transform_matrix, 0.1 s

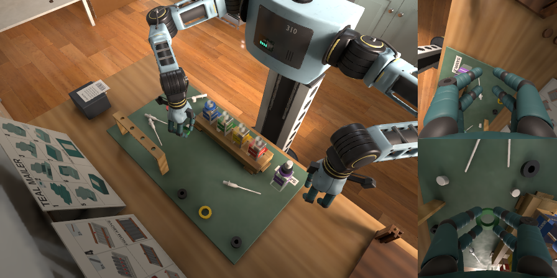R 464 -98 903, -1 9 -100, -96 -27 -2, 17, tips 19 -16 130, 19 17 130, -19 17 130, -19 -17 130. L 408 365 1025, 0 0 -100, 91 42 0, 16, tips 19 17 131, 19 -16 131, -19 -16 131, -19 17 131. Base. Camera 793 360 1659, -40 -40 -83, -71 70 1
right matrix: 0.266 -0.964 -0.007 0.464 -0.960 -0.266 0.091 -0.098 -0.090 -0.017 -0.996 0.903; gripper: 0.017; thumb: 0.019 -0.016 0.130; index: 0.019 0.017 0.130; middle: -0.019 0.017 0.130; ring: -0.019 -0.017 0.130
left matrix: -0.422 0.907 -0.001 0.408 0.907 0.422 -0.003 0.365 -0.003 -0.002 -1.000 1.025; gripper: 0.016; thumb: 0.019 0.017 0.131; index: 0.019 -0.016 0.131; middle: -0.019 -0.016 0.131; ring: -0.019 0.017 0.131
base: 0.000 0.000 0.000

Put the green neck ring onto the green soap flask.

right matrix: 0.259 -0.964 -0.051 0.408 -0.942 -0.264 0.206 -0.071 -0.212 -0.005 -0.977 0.950; gripper: 0.002; thumb: 0.019 -0.009 0.127; index: 0.019 0.007 0.126; middle: -0.019 0.006 0.126; ring: -0.019 -0.006 0.126
left matrix: -0.422 0.907 0.000 0.408 0.907 0.422 -0.002 0.365 -0.001 -0.001 -1.000 1.025; thumb: 0.019 0.017 0.130
